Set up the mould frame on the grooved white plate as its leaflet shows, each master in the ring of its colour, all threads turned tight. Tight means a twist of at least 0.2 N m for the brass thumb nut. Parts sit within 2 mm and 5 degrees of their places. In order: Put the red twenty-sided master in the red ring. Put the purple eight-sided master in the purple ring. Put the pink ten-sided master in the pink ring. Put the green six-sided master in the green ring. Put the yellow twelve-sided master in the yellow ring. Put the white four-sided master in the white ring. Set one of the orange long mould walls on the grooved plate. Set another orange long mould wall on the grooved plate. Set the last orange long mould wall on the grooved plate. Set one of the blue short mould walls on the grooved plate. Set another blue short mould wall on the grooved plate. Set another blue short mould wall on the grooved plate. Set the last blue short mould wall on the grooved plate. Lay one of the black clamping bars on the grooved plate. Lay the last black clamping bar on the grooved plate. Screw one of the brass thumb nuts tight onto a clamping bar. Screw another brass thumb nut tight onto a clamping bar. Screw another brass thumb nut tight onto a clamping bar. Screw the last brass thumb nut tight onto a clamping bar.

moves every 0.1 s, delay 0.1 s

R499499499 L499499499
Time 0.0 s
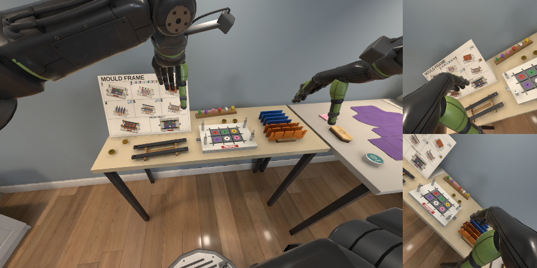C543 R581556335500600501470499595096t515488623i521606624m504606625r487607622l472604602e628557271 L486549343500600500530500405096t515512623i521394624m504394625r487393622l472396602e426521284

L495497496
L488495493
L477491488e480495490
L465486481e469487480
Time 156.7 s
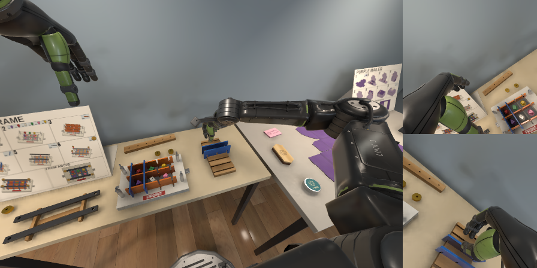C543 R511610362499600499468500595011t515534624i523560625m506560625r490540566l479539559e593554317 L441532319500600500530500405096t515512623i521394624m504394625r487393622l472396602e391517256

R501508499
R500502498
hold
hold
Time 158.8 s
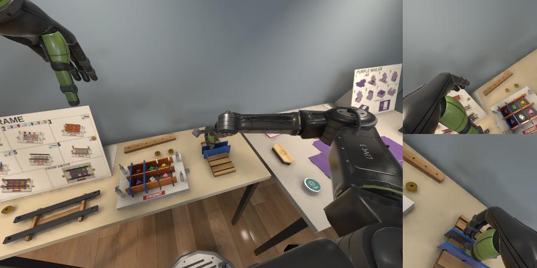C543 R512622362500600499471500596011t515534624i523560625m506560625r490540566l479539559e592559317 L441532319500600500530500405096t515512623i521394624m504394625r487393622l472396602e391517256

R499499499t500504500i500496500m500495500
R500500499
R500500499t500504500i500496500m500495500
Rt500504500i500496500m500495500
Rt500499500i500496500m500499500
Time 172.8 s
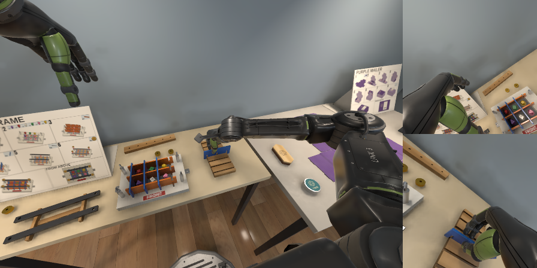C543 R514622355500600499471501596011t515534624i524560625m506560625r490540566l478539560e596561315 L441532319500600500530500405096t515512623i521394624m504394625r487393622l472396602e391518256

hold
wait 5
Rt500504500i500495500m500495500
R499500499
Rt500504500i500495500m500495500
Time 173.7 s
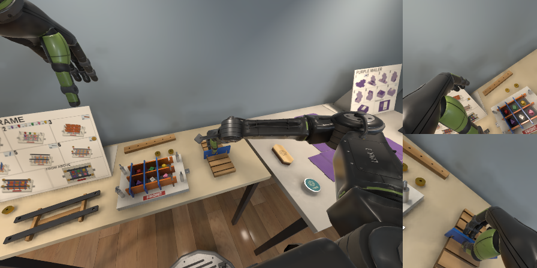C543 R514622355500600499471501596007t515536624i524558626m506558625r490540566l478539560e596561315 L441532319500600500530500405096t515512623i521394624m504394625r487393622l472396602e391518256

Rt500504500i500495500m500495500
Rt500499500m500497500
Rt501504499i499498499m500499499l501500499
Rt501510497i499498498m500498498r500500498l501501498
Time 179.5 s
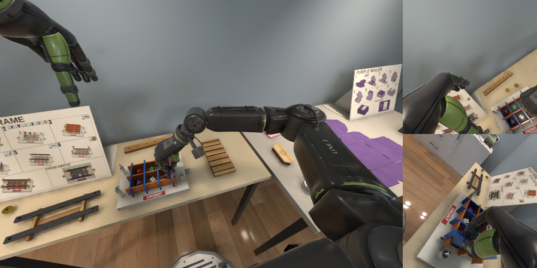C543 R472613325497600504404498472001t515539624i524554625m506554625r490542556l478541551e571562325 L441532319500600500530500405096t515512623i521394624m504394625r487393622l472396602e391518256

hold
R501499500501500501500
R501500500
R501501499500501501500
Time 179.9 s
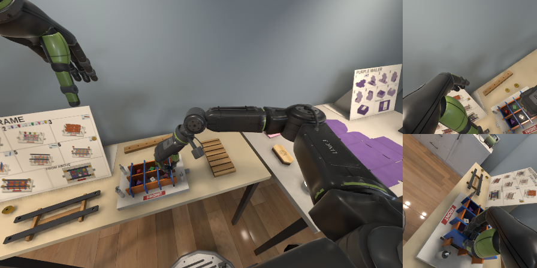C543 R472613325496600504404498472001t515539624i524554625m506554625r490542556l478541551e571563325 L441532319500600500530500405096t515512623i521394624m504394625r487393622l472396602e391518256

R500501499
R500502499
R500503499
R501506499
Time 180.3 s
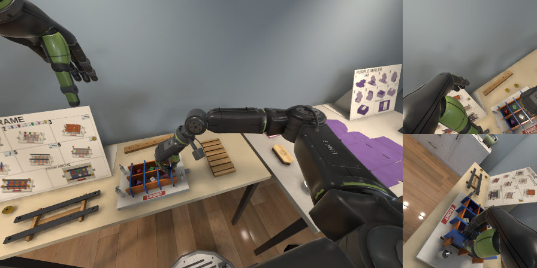C543 R472614325495600504404497473001t515539624i524554625m506554625r490542556l478541551e571563325 L441532319500600500530500405096t515512623i521394624m504394625r487393622l472396602e391518256

R501507499
R501506499
R500504499
R500502499e500499500
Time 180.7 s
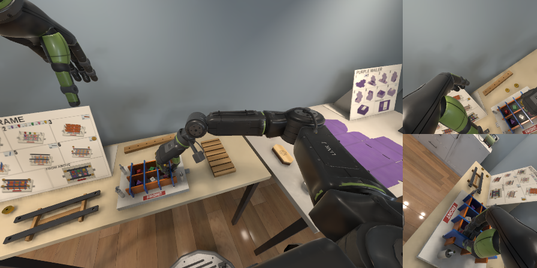C543 R472618325495600504404497473001t515539624i524554625m506555625r490542556l478541551e571565325 L441532319500600500530500405096t515512623i521394624m504394625r487393622l472396602e391518256

R500502499e500499500
R500503500e500501500
R501505500499500500500e499503500
R501505500
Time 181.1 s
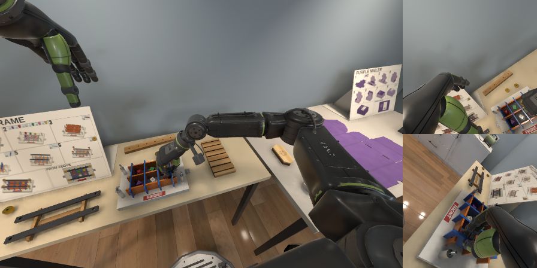C543 R472620325495600504404497473001t515539624i524554625m506555625r490542556l478541551e571565325 L441533319500600500530500405096t515512623i521394624m504394625r487393622l472396602e391518256

R500504499499500500500
R500502499
hold
hold
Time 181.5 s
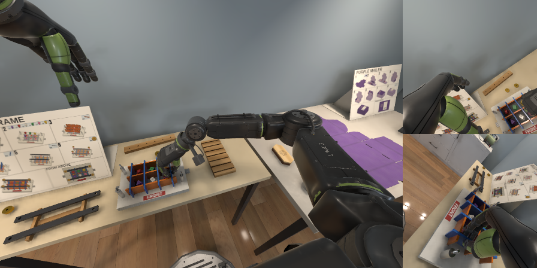C543 R472622325495600503404496473001t515539624i524554625m506555625r490542556l478541551e571566325 L441532319500600500530500405096t515512623i521394624m504394625r487393622l472396602e391518256

Rt501508498i499496499m500495498r500501500
Rt500503499i500499499m500498499
Rt500499500i500501500m500501500r500499500
Rt500497500i500503500m500503500r500499500
Rt500496500i500505500m500505500
Ri500504500
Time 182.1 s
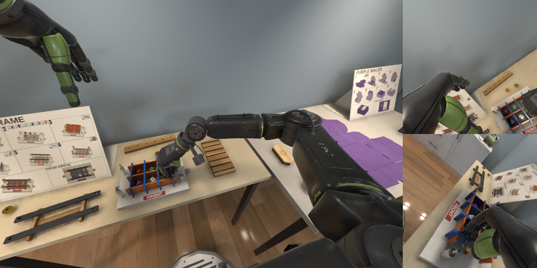C543 R472622325495600502404496473005t515536624i524556626m506557626r490542556l478541551e571566325 L441532319500600500530500405096t515512623i521394624m504394625r487393622l472396602e391518256

Ri500503500r500500503l500500502
Rr500499504l500499503
R500498499r500497504l501498504
R500492499r500499506l501499505
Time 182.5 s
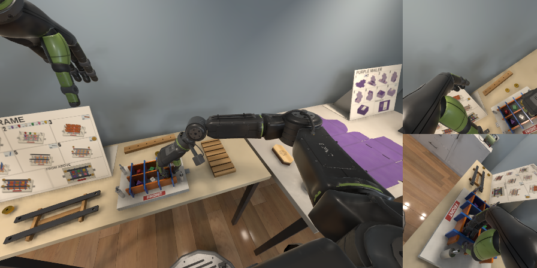C543 R472622325495600502404496473011t515534624i524560625m506560626r490541559l478540554e571566325 L441532319500600500530500405096t515512623i521394624m504394625r487393622l472396602e391518256

R501485500
R508475504500500499500
R515467508499500498500r500500502l500500502
R524470513499500497500
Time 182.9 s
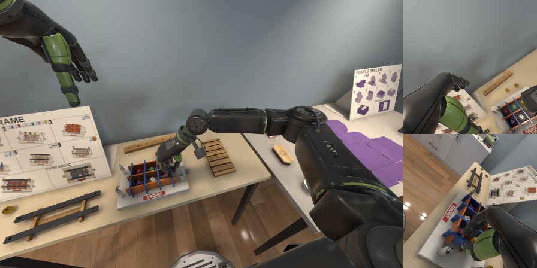C543 R474614326496600502404497473011t515534624i524560625m506560626r490540564l479540558e572564325 L441532319500600500530500405096t515512623i521394624m504394625r487393622l472396602e391518256

R530479517499500497500
R525487515499500498500
R516492509499500498500e507494498
R507496504
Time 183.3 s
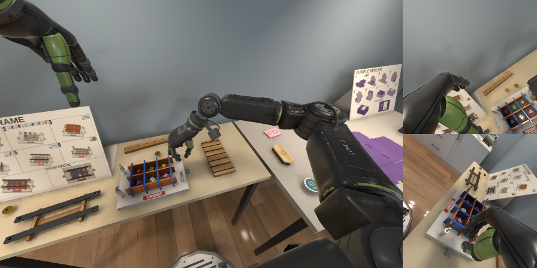C543 R485605333500600501404500473011t515534624i524560625m506560626r490540566l478539559e579560323 L441532319500600500530500405096t515512623i521394624m504394625r487393622l472396602e391517256

hold
R500498499
hold
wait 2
B500504498
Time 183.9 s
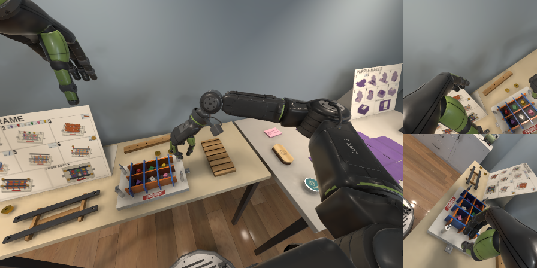C543 R486604334501600500404501473011t515534624i524560625m506560626r490540566l478539559e580557323 L441532319500600500530500405096t515512623i521394624m504394625r487393622l472396602e391517256

B499510496
B498518493
B498526490
B497533488
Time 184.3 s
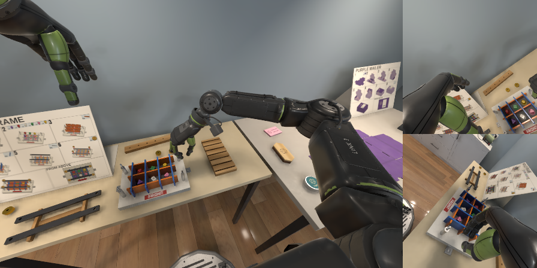C543 R485604333500600500404500474011t515534624i524560625m506560626r490540566l478539559e579557322 L440532319500600500530500405096t515512623i521394624m504394625r487393622l472396602e390517255

B496539486
B496544483
B496550480
B496555479
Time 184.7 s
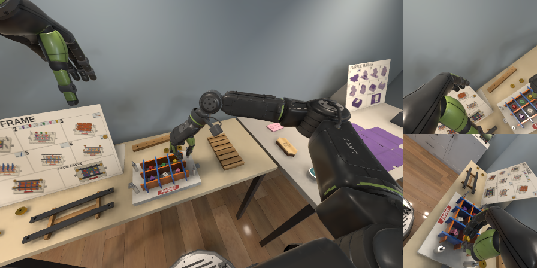C543 R486604333501600501404501473011t515534624i524560625m506560626r490540566l478539559e580557323 L440532319500600500530500405096t515512623i521394624m504394625r487393622l472396602e391517255

B496559478
B495561476
B495564475
B495566475
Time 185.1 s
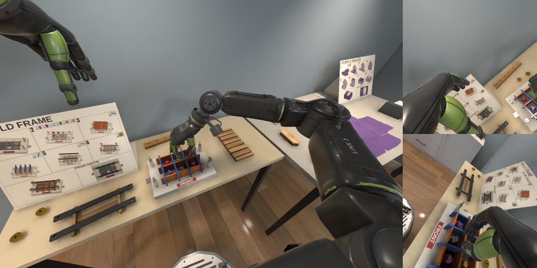C543 R486604334501600500404501473011t515534624i524560625m506560626r490540566l478539559e580558323 L440532319500600500530500405096t515512623i521394624m504394625r487393622l472396602e391517256

B495566475
B495566474
B495566474
B495563476
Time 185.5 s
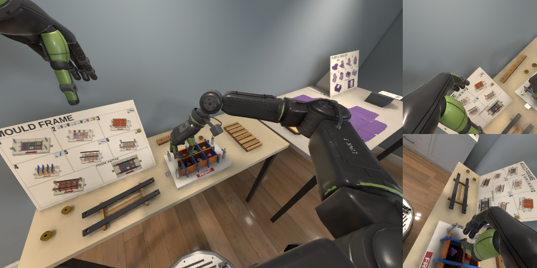C543 R486604334501600501404501473011t515534624i524560625m506560626r490540566l478539559e580558323 L441532320500600500530500405096t515512623i521394624m504394625r487393622l472396602e391517256

B496561477
B496558478
B496553480
B496548482
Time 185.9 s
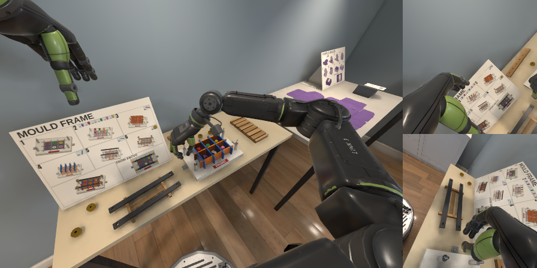C543 R486604334501600501404501473011t515534624i524560625m506560626r490540566l478539559e581558323 L441532320500600500530500405096t515512623i521394624m504394625r487393622l472396602e392517256

B496542483
B497536485
B498530488
B498523492
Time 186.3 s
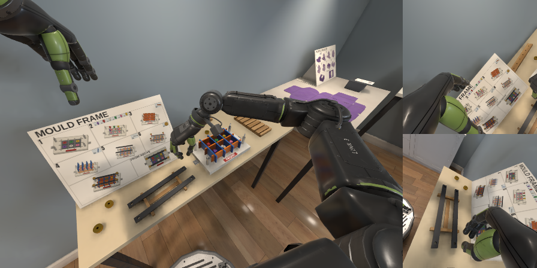C543 R486604334501600501404501473011t515534624i524560625m506560626r490540566l478539559e581558323 L441532320500600500530500405096t515512623i521394624m504394625r487393622l472396602e392517256

B498515495
B499508497
hold
hold
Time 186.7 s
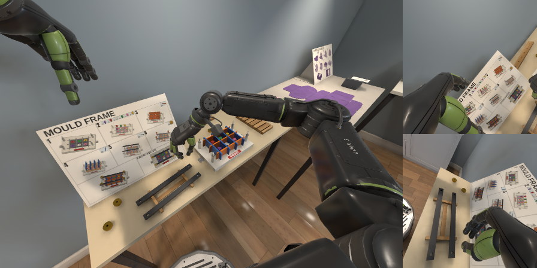C543 R486604334501600501404501473011t515534624i524560625m506560626r490540566l478539559e581558323 L441532320500600500530500405096t515512623i521394624m504394625r487393622l472396602e392517256

hold
hold
hold
R498500497500503500500t500494500i500505500m500506500
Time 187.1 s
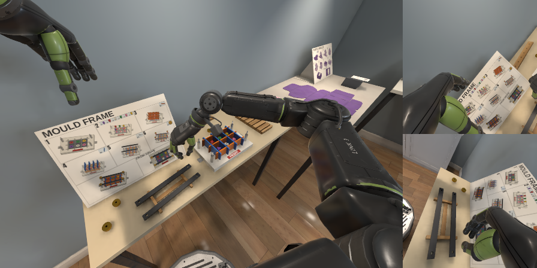C543 R486604334501600500404501473011t515534624i524560625m506560626r490540566l478539559e580558323 L441532319500600500530500405096t515512623i521394624m504394625r487393622l472396602e391517256

R497501497500506500500t500491500i500509500m500509500
R494503496500510500500
R492505493500514500500
R490506491501517500500
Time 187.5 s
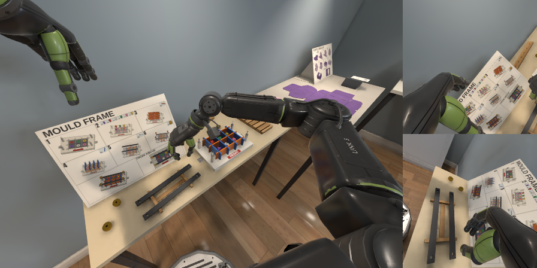C543 R484605333501600500402501482027t515526624i524568625m506568626r490540566l478539559e580557323 L441532319500600500530500405096t515512623i521394624m504394625r487393622l472396602e391517256

R489505492501518500500
R489505492500518500500
R490506491500517500500e490496503
R489506491500517500500e489496504
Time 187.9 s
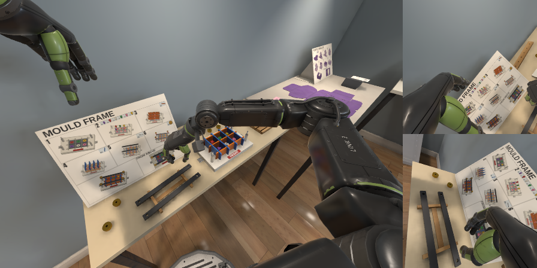C543 R480608330501600500400501509029t515525624i524569625m506569626r490540566l478539559e578556324 L441532319500600500530500405096t515512623i521394624m504394625r487393622l472396602e391517256

R489506492500518500500e487498504
R489506492500518500500
R490506491500518500500
R489504491501518501500
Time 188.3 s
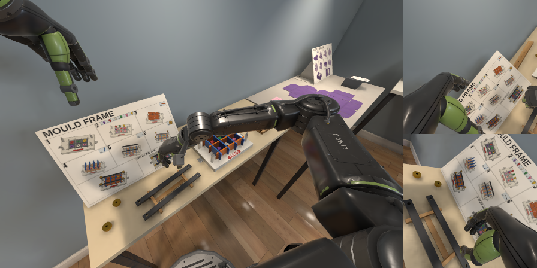C543 R475611326502600499406502535029t515525624i524569625m506569626r490540566l478539559e573555325 L441532319500600500530500405096t515512623i521394624m504394625r487393622l472396602e391517256

R489506492501518500500
R489506492500518500500
R490507492500518500500
R490512492500516501500
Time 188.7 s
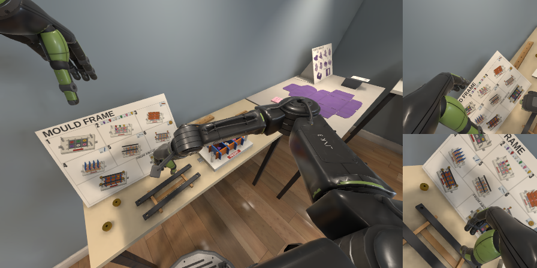C543 R470614323501600500419501559029t515525624i524569625m506569626r490540566l478539559e564558327 L441531319500600500530500405096t515512623i521394624m504394625r487393622l472396602e391517256

R492518492500514501500e479511501
R496519496501509500500e485510500
R499516498
R501509499
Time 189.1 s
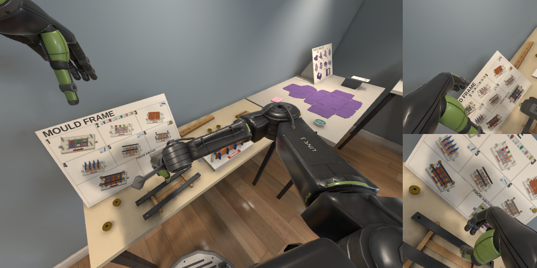C543 R466621320500600500433500574029t515525624i524569625m506569626r490540566l478539559e556563327 L441532319500600500530500405096t515512623i521394624m504394625r487393622l472396602e392517256

hold
hold
hold
R501504498
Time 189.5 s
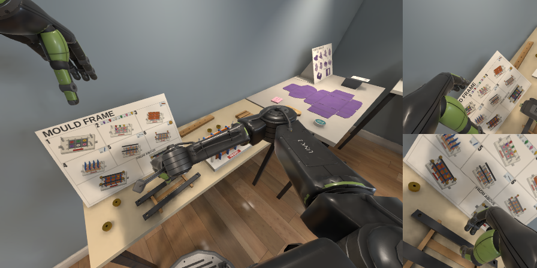C543 R466624320500600500433500574029t515525624i524569625m506569626r490540566l478539559e555564327 L441531319500600500530500405096t515512623i521394624m504394625r487393622l472396602e391517256

R501509498
R501512498
R501512499
R501510499
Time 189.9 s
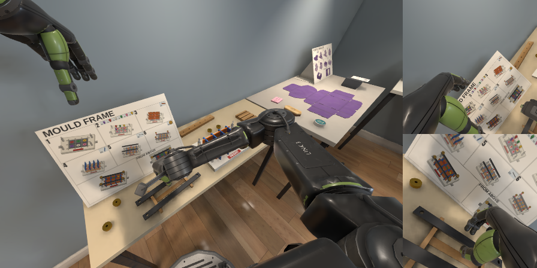C543 R467628320500600500433500574029t515525624i524569625m506569626r490540566l478539559e555567327 L441531319500600500530500405096t515512623i521394624m504394625r487393622l472396602e391517256

R501507500
R501504499
hold
hold
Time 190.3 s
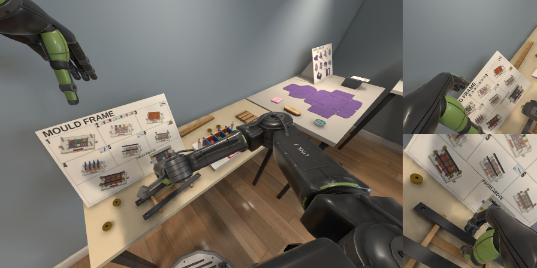C543 R467631320500600500433500574029t515525624i524569625m506569626r490540566l478539559e555569327 L441531319500600500530500405096t515512623i521394624m504394625r487393622l472396602e391517256

hold
R500499500t500505500i500495500m500494500
R500500500
Rt500505500i500494500m500494500
Rt500504500i500494500m500494500
Rt500504500i500494500m500494500
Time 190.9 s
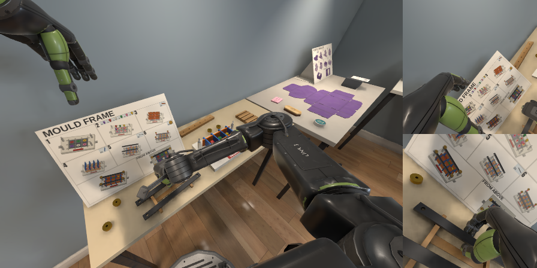C543 R467632320500600500433500574019t515529624i524564626m506563626r490540566l478539559e555570327 L441531319500600500530500405096t515512623i521394624m504394625r487393622l472396602e392517256

Rt500499500i500494500m500498499
Rt501505498i500498499m500497498
Rt502514496i499495498m499494497r500501498l501500498
Rt502523492i498493496m499491496r500500497
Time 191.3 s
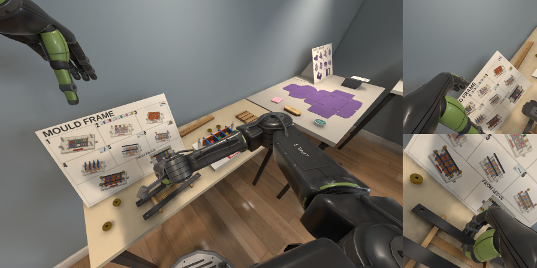C543 R467631320500600500433500574015t515529625i524559626m507560625r490540566l478539559e555570327 L441531319500600500530500405096t515512623i521394624m504394625r487393622l472396602e391517256

Rt502522492i498490496r500500497l501500497
Rm500490495r500500497
R501498499t502520493r500500497l501500498
R501492499r500500497l500500498
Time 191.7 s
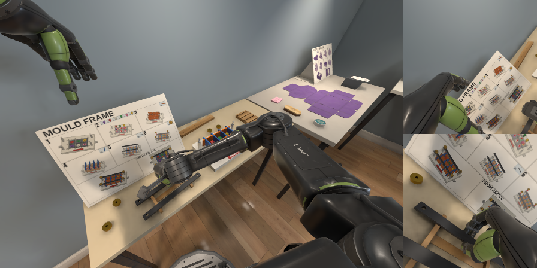C543 R467632320500600500433500574012t515532624i524560625m506560625r490540562l479540556e555570327 L441531319500600500530500405096t515512623i521394624m504394625r487393622l472396602e392517256

R502485501r500500497l500500498
R509477509
R517471518499501500500r500501497l500501498e522478501
R525472527499502500500e531477499
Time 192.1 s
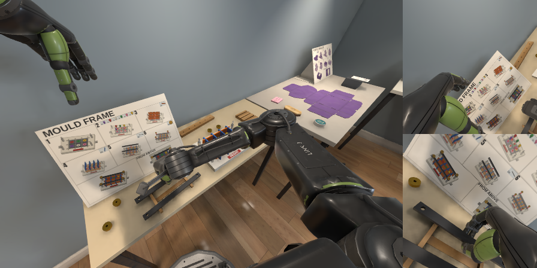C543 R468626322500600500433500574013t515532624i524560625m507560625r490540559l479540554e558566327 L441532319500600500530500405096t515512623i521394624m504394625r487393622l472396602e392517256

R531478533e538481496
R533482536500501500500r500501499l500501499 Le500500501
R533483537500502500500
R533483538500502500500
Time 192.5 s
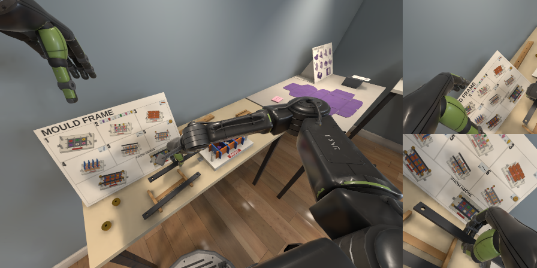C543 R480615335500600499434501575013t515532624i524560625m507560625r490541557l478541552e573557325 L441531319500600500530500405096t515512623i521394624m504394625r487393622l472396602e392517256

R534487537500502500500m499490496r499502499l500501499
R534485537501502500500
R534487537500502499500
R534489537500502500500
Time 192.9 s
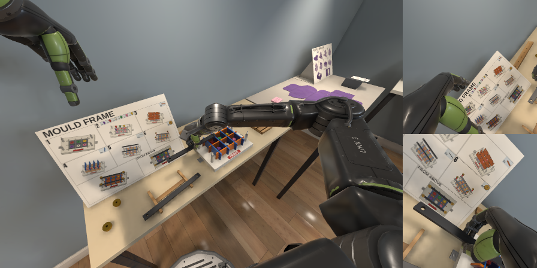C543 R495610352500600500437500577013t515532624i524560625m507560625r490543556l478542551e586554320 L441532319500600500530500405096t515512623i521394624m504394625r487393622l472396602e391517256

R534489538500502500500
R534491538
R533493537501502500500
R531500534501502500500
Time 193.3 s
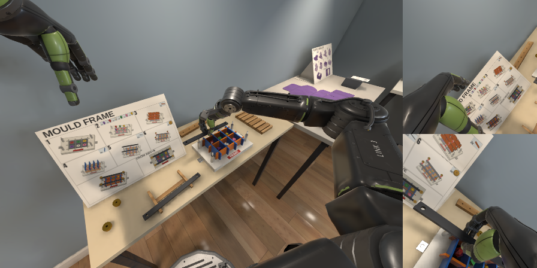C543 R510606370500600499439501579013t515532624i524560625m507560625r490543556l478542551e593554317 L441532319500600500530500405096t515512623i521394624m504394625r487393622l472396602e391517256

R527507529e503503498
R516513517500501500500e501503499
R506515505
R500510499
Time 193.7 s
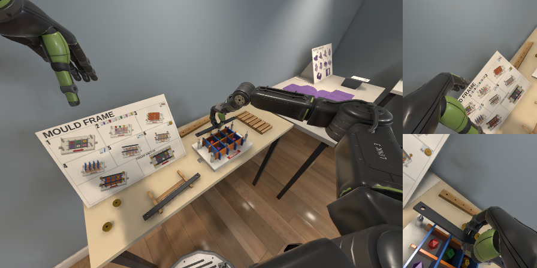C543 R521609382500600499440501580013t515532624i524560625m507560625r490543556l478542551e595555315 L441532319500600500530500405096t515512623i521394624m504394625r487393622l472396602e391518256

R499501499
hold
hold
R498500498502500499500
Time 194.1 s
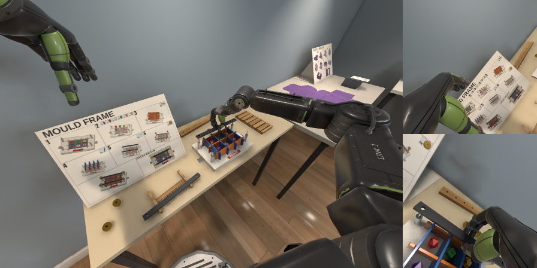C543 R521611382500600499441501580013t515532624i524560625m507560625r490543556l478542551e595556316 L441532319500600500530500405096t515512623i521394624m504394625r487393622l472396602e391517256

R497501497504499498500
R498501498
R500501499
hold
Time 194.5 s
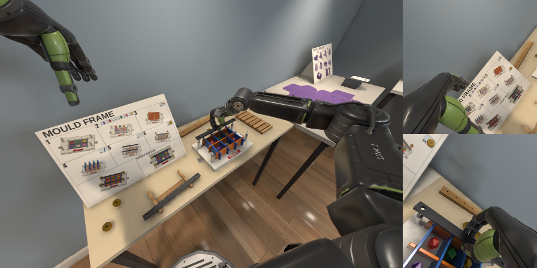C543 R521612382502600503440499580013t515532624i524560625m507560625r490543556l478542551e595556315 L441532319500600500530500405096t515512623i521394624m504394625r487393622l472396602e391517256

R500500499
R500501499
R500502499
R500503499
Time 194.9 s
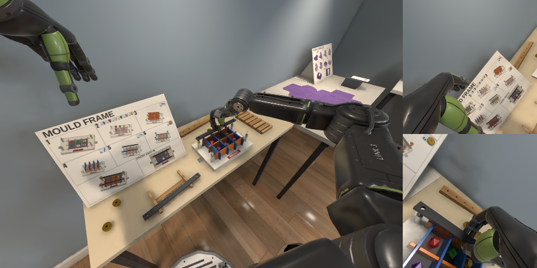C543 R521613382502600503440499580013t515532624i524560625m507560625r490543556l478542551e595557315 L441532319500600500530500405096t515512623i521394624m504394625r487393622l472396602e391517256

R499503498
R499502498
hold
R500498499
